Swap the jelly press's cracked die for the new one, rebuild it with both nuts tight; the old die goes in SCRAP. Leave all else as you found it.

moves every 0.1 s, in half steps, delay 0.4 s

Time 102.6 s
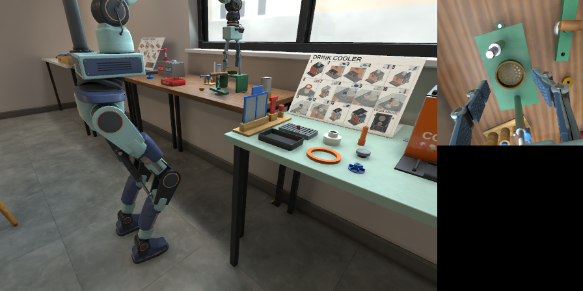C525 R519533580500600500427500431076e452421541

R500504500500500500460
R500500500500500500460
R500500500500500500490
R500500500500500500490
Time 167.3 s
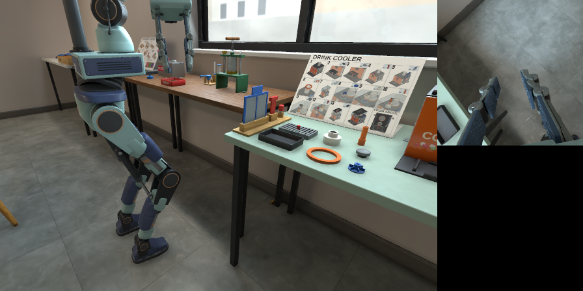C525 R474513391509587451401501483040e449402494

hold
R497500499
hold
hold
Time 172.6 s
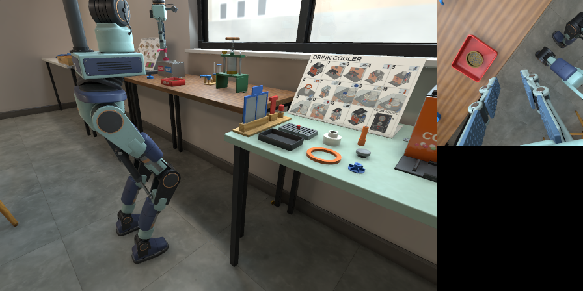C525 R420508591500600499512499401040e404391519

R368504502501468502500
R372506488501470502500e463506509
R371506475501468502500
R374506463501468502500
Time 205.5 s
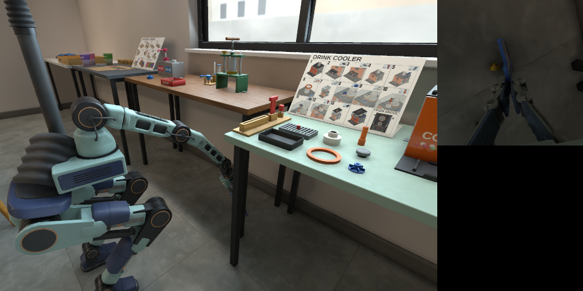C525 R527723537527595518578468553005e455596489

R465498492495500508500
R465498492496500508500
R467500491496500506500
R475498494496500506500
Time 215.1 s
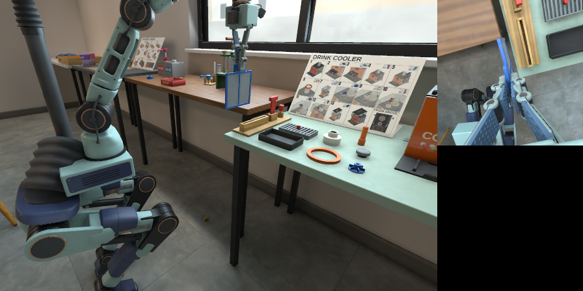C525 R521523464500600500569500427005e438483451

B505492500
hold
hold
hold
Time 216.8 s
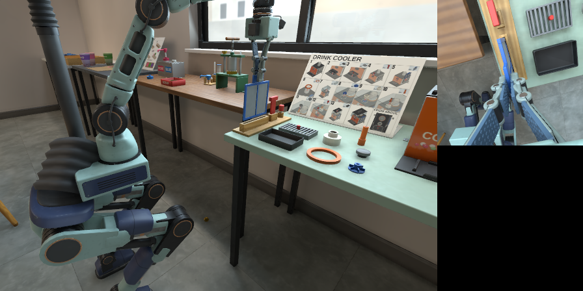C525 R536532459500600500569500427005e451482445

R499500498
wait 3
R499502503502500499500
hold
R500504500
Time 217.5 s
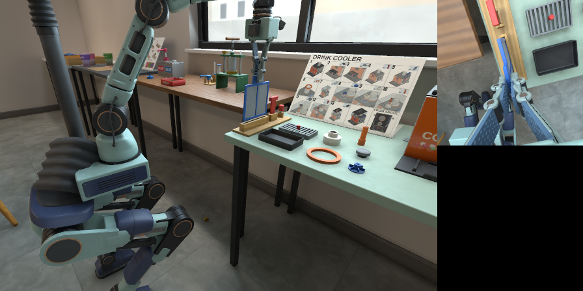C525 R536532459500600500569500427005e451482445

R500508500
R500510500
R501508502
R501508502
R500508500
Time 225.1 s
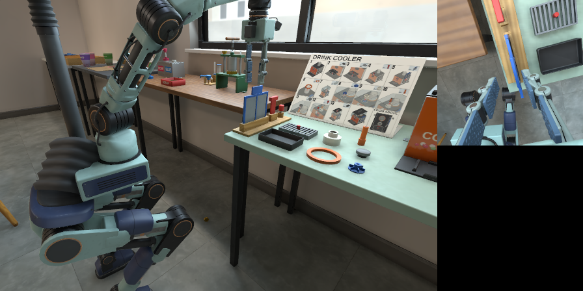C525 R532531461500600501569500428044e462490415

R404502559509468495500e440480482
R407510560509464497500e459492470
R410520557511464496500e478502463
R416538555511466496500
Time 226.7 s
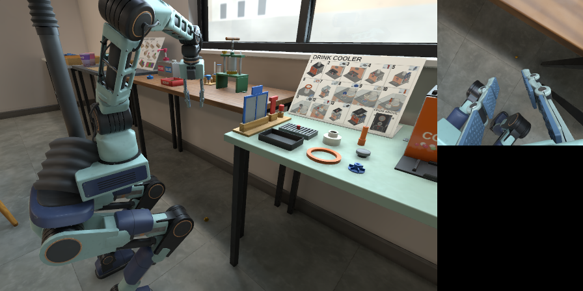C525 R473568500499596527600500503044e450489398

R499612509506484500500
R500610504
R503610503
R505612502e543524554
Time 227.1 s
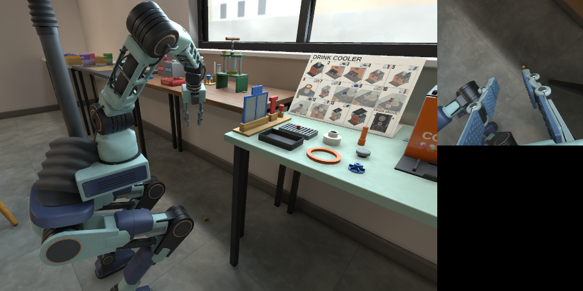C525 R470592504490593534596500528044e464499398

R505610502
R503610501
R505610502
R506610504e538532591
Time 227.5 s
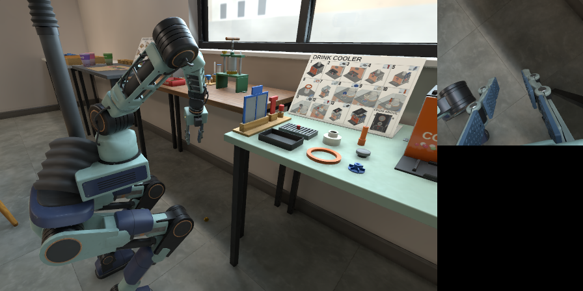C525 R469616506487592536594500535044e475505406

R505612502e535542594
R504610500e542570561
R505608502
R512606504
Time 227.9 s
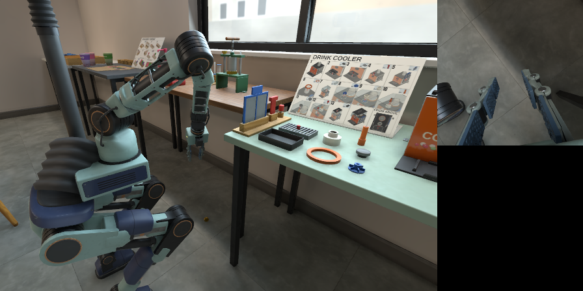C525 R470640506486592536594500535044e484512421

R515608505
R517608505
R520610503
R524608506
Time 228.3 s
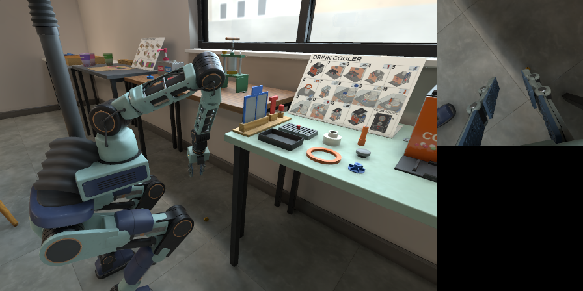C525 R470665507486592536594500535044e494528433

R499502498
hold
R499504496
hold
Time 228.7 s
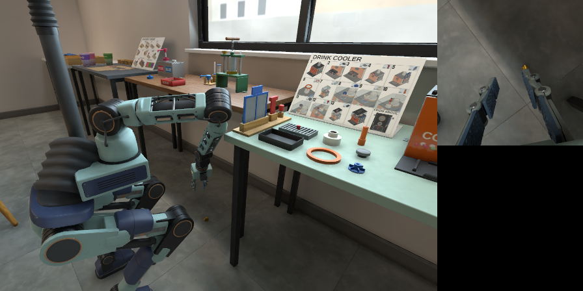C525 R473685508487592536594500535044e500551432

R496504495499500503500
R500502500500500500500
Re500490511
Re498484524
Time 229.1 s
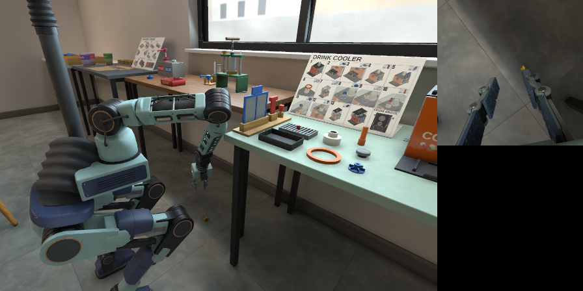C525 R474685508488592536594499535044e500551431

hold
R500498500
hold
hold
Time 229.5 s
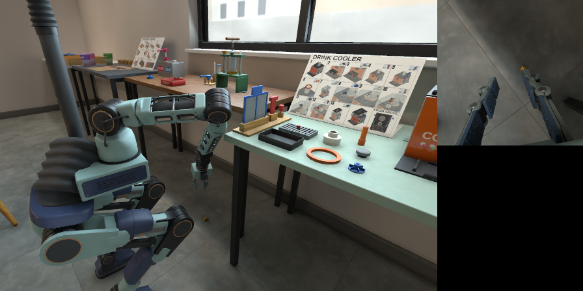C525 R474686508488592536594499535044e500551432

hold
R500500500
Re498488518
Re495480534
Re494476541
Re495480532
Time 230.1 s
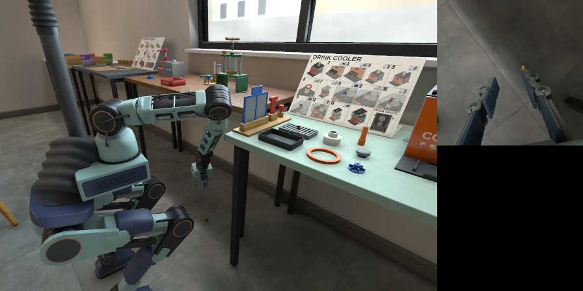C525 R474685508488592536594499535044e499549434

R501500502e494484530
Re496486523
Re496490518
hold
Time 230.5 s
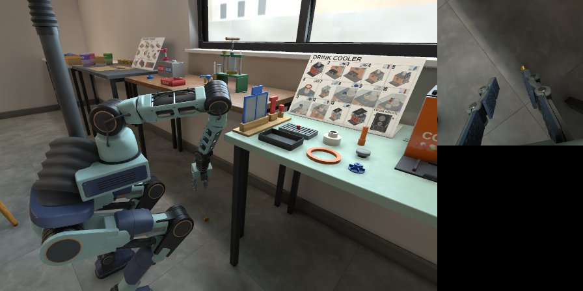C525 R474685508488592536594499535044e499546440

hold
hold
hold
R497510497499500503500
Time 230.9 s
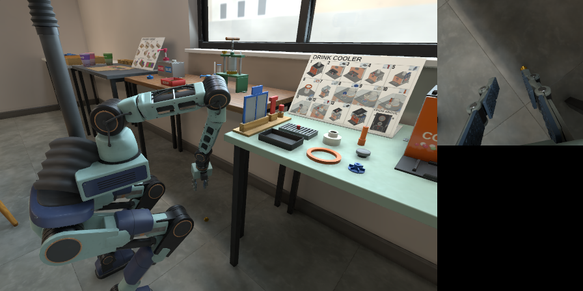C525 R474685508487592536594499535044e498543445

R491530493496502506500
R485550488492502512500
R481568484488504515500
R480582482487506516500
R482594481487506516500
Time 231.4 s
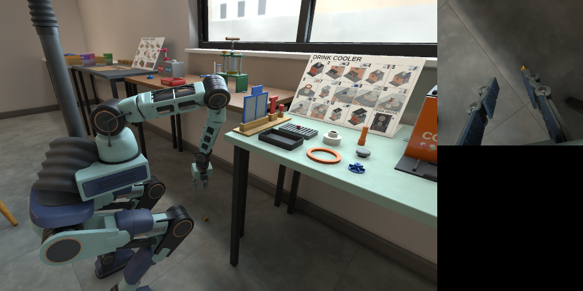C525 R474686508487592536594500535044e498543445

R488600485490506512500
R498602490493506509500e471578579
R511600496496504501500e457576592
R529596510502502493500e451580586
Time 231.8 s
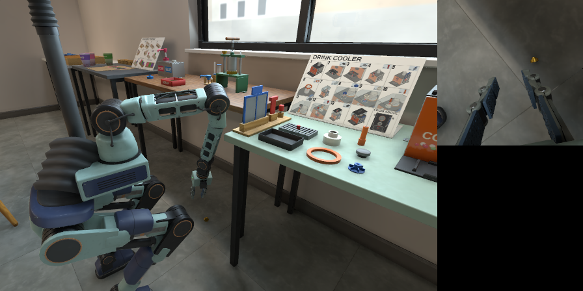C525 R470700505478593529594512532044e497552456

R537588518507500489500e451580565
R542570527510498486500e453570551
R543554535511496483500e454558543
R540542539513494483500e459550532
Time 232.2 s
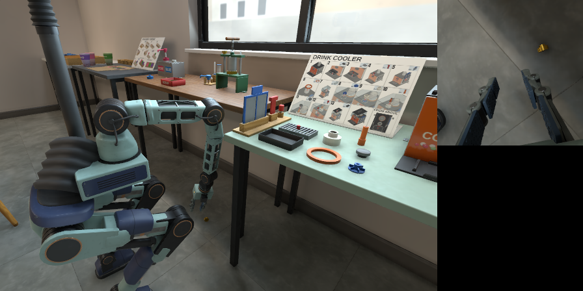C525 R470722502473593525594520528044e491569473

R532530535512494485500e465540526
R522518526508494488500e475526518
R513508517e486512509
R505502507503500497500e496504501
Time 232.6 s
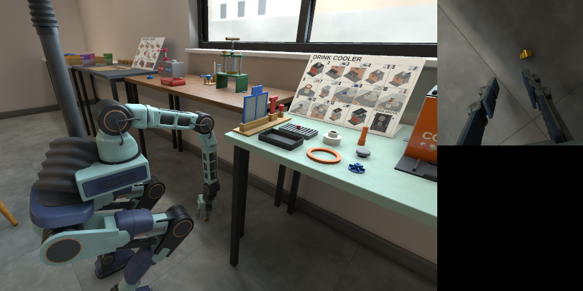C525 R478738508480593530595510530044e480585486

hold
hold
hold
R500524506
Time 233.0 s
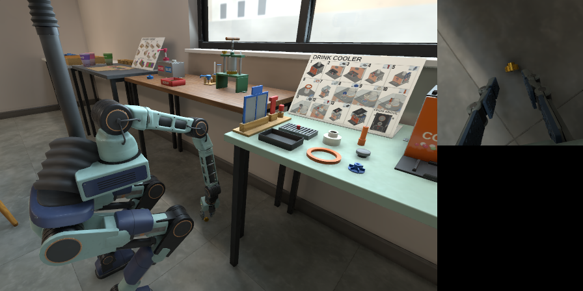C525 R483743514486592535594501535044e474592490

R499548515
R495550515
R497536514499502498500
R497526510
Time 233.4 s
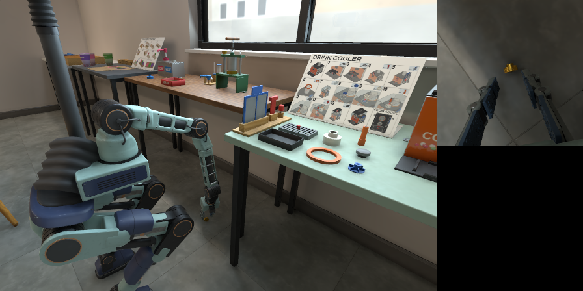C525 R483743514487592536594500535044e474592490

R498520507
R500514506
R500512504
R499508503
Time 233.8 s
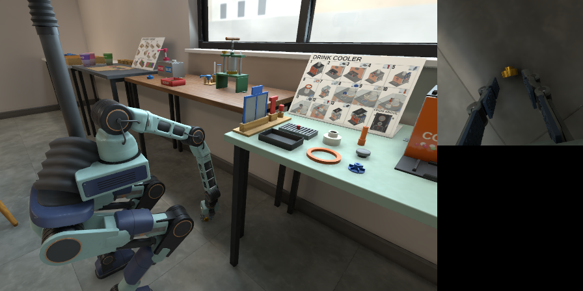C525 R483752517487592536594500535044e470602488

hold
hold
R500500500500500500460
R500500500500500500460
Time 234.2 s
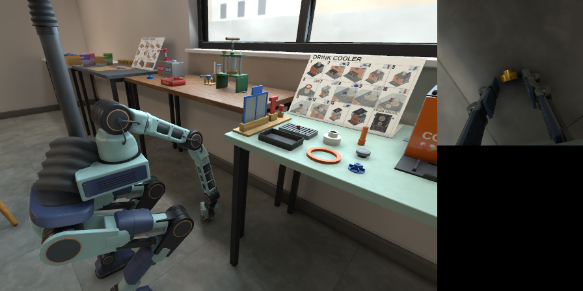C525 R482755518487593536594500534044e468606487

R500500500500500500460
R500500500500500500465
hold
hold
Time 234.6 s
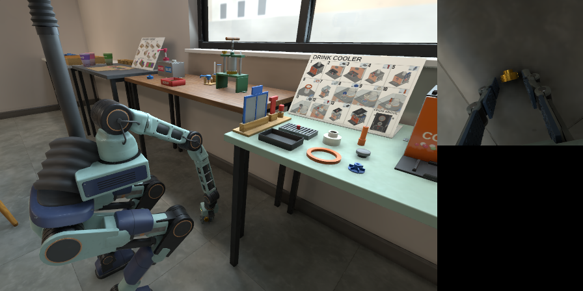C525 R482756518487593536594500534043e467606487

R501496502
R501486502
R500474500
R499468498
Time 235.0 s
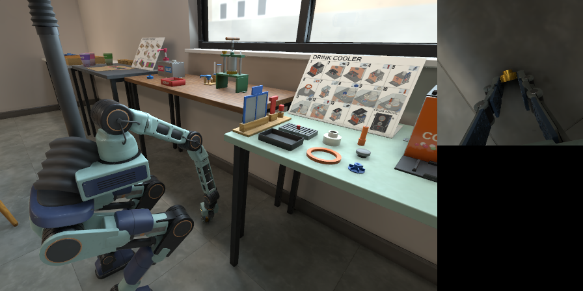C525 R482756518487593536594500534027e467607487

R497460497
R490446489
R480434480
R473434472
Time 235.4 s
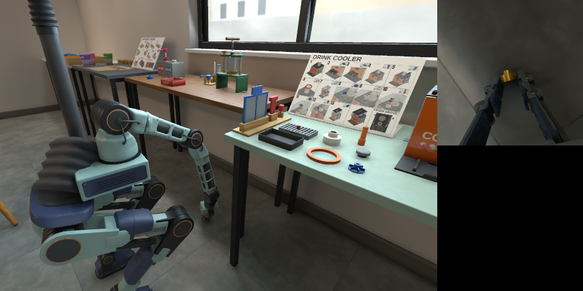C525 R482753518488593536594499534027e469603488

R471446468
R482470479
R493490492
hold
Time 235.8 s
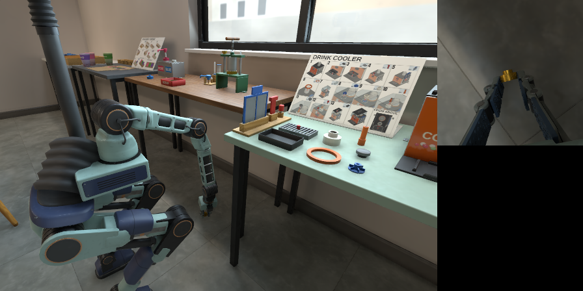C525 R480742516488593536594499534027e473590491

hold
hold
hold
R500498500
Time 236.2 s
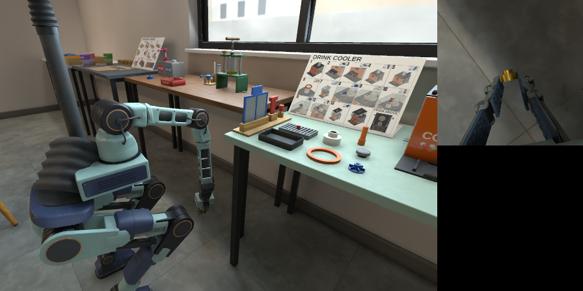C525 R476734512487592536594499534027e475582493

R500494500e497494503
R500486500e497486503
R500478500e498478501
R501470502e500470500
R501464502e500464500
R498458501e500456500
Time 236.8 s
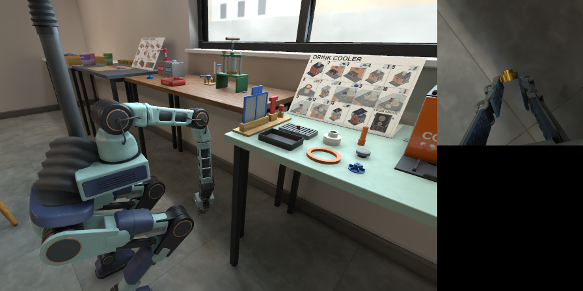C525 R476734511487593536594500534027e475581493

R500452500e500450500
R500446500e503446501
R500450500e503450501
R500462500e500462500
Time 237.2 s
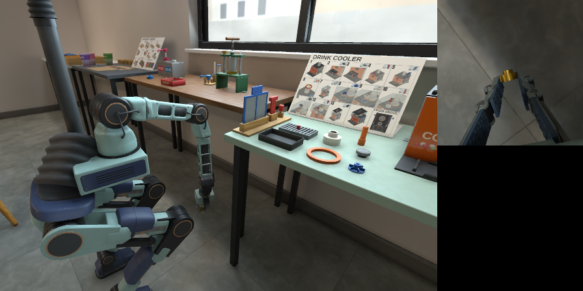C525 R476727512487593536594500534027e475575494

R500462500e500462500
R500464500e500464500
R500466500e500466500
R500466500e500466500
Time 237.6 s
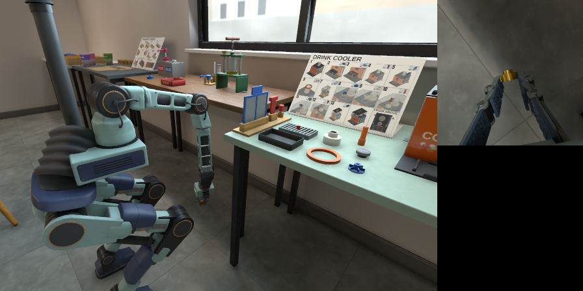C525 R476716512488593536594499534027e475564494

R500462500e500462500
R500462500e500462500
R500462500e500462500
R500464500e500462500
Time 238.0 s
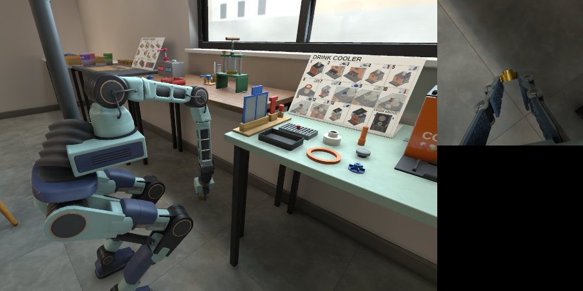C525 R476709512487593536594500534027e475557494

R500464500e499464498
R500462500e499462498
R500456500e500456500
R500456500e500456500
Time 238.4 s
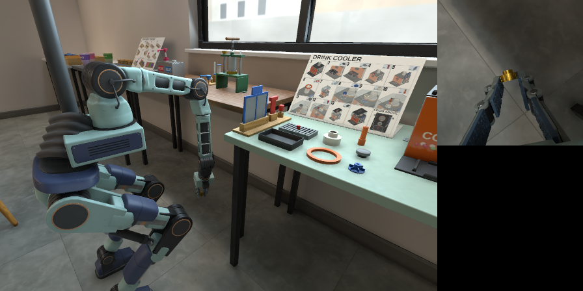C525 R476700512487593536594500534027e475548494

R500456500e500456500
R500456500e500454500
R500458500e500458500
R500458500e500458500
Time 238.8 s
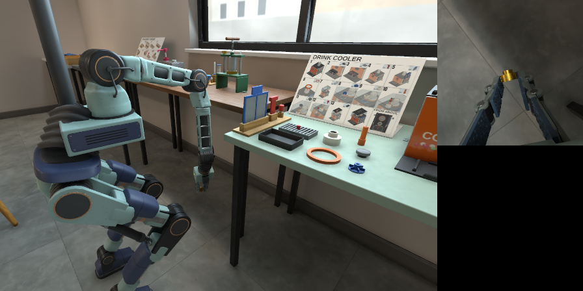C525 R476692512487593536594500534027e475540494

R500460500e500460500
R500460500e502458499
R500464500e502464499
R500466500e500466500
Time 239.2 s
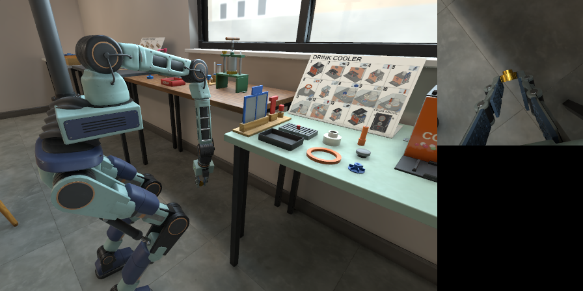C525 R476682512487593536594500534027e475530494

R499468498e499468498
R500460500e500460500
R500460500e500460500
R500460500e500460500
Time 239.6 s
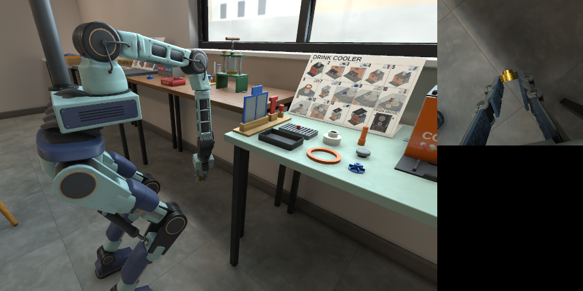C525 R476674512487593536594500534027e475522494

R500460500e500460500
R500462500e500460500
R500460500e500460500
R500462500e500460500
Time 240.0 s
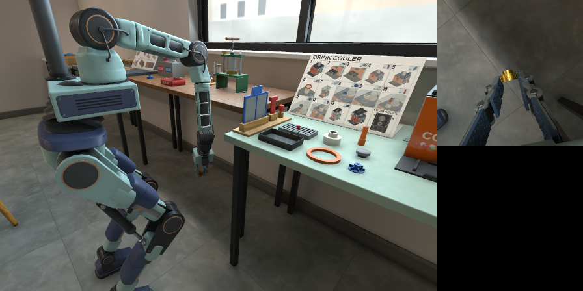C525 R476666512487593536594500534027e475514494

R500466500e500464500
R500472500e499472498
R500478500e499478496
R500486500
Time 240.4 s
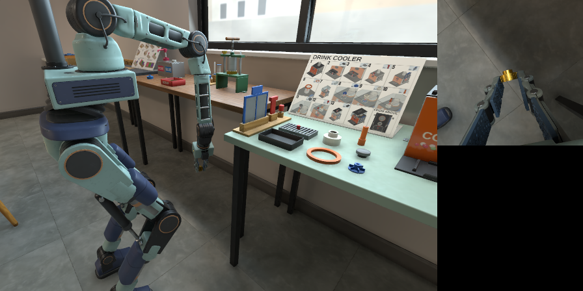C525 R476657512487593536594500534027e475505494

hold
hold
R492464490
R482430479
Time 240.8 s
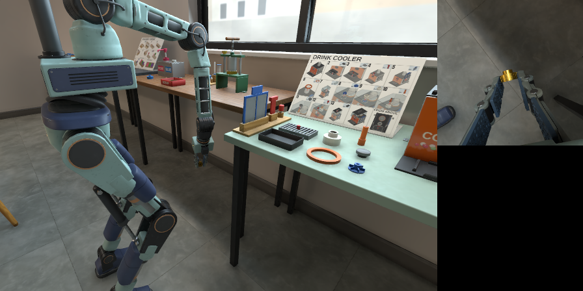C525 R476651512487593536594500534027e475499493

R476408477499500503500
R475398477
R480390482
R484388487e488394507
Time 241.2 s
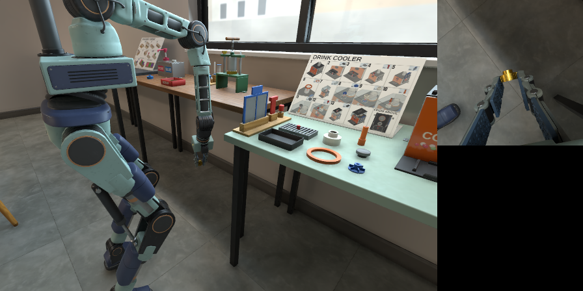C525 R475648511487593536594500534027e475496494

R490388491e485392499
R494388496
R499390498501498502500
R502388499503498501500
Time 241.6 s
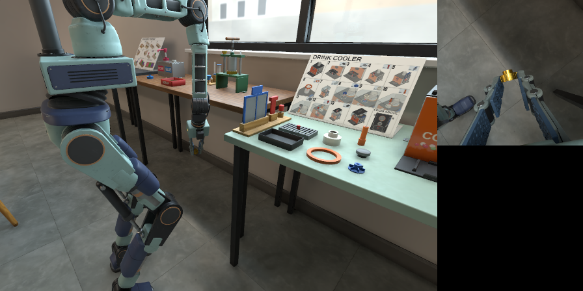C525 R471626506487593535594500534027e475475497

R503386501
R501388502503500501500e469392456
R501388504503500503500e461396452
R504386505e455398446
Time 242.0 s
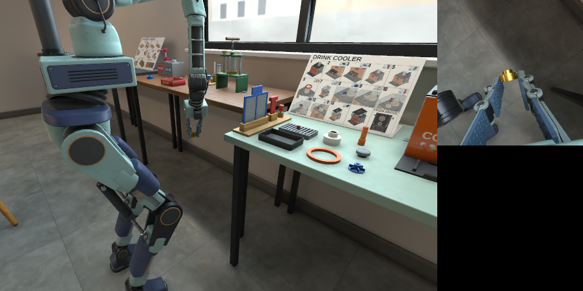C525 R470602505487593536594500534027e472451495

R506390504503498501500e446406447
R507388506503498501500e436412449
R505386507503500503500e428420450
R507386508e424430449
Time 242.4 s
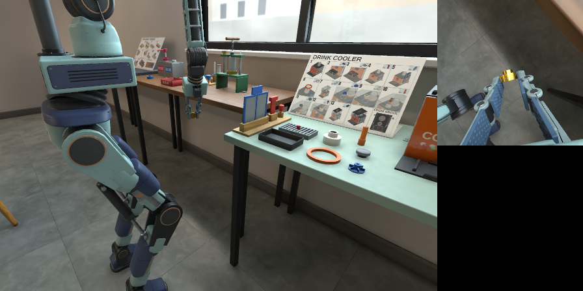C525 R470578505487592538594500534027e465427485

R508390510503500501500
R509390512503498501500
R508402510
R507422506501500502500
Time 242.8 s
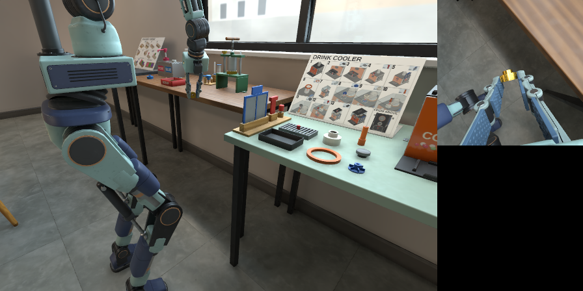C525 R471553506486591539594500534027e451407474

R506454504
R503484501
hold
R501500502
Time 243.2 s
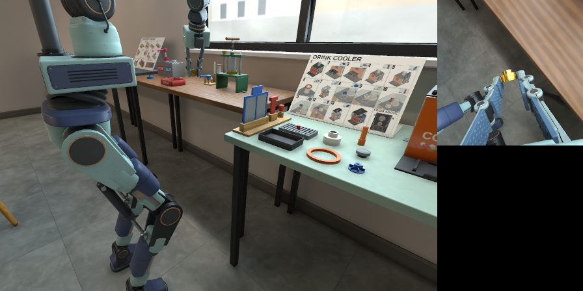C525 R472531508485590540594500535027e436396463

hold
B501503500
B503507500
B506512500
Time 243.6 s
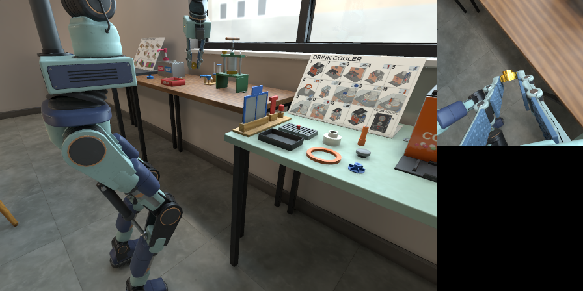C525 R473525509484590541594501534027e433394460

B508518500
B510522500
B512526500
B514530500
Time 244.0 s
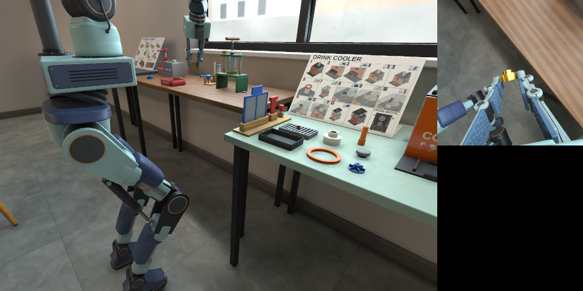C525 R473525511485590541594501534027e432394461

B515533500
B516534500
B516536500
B517537500
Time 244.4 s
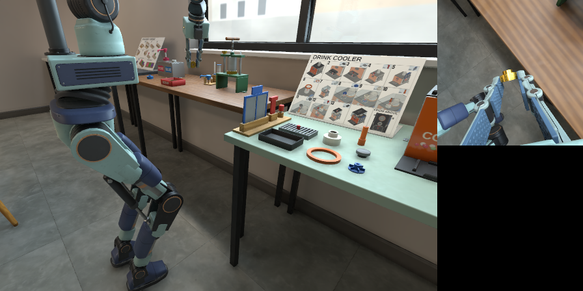C525 R471525522485590541594501534027e431394471

B516537500
B516536501
B516534501
B515531500
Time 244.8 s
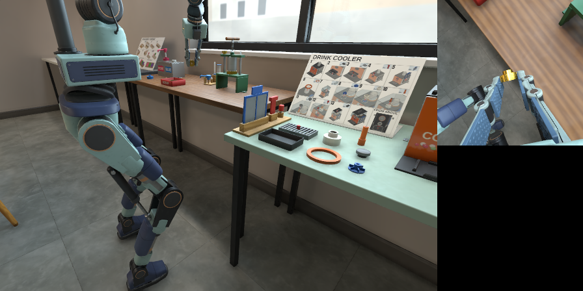C525 R468525539484590541594501534027e427394487

B513529500
B511525500
B509520500
B508516500
